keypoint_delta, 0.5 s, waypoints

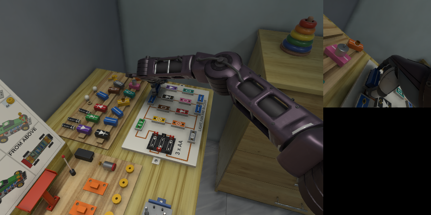R -9 530 668, 8 99 10, 32 -12 94, 35, tips 12 6 104, 12 71 105, 5 36 58, -9 35 50, -18 33 45. Base. Camera 568, 1 70 72, 100 -2 0

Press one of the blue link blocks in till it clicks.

R500476498501499505498500496t500500500i500500500m500500504r500499504l500500504 B500500500
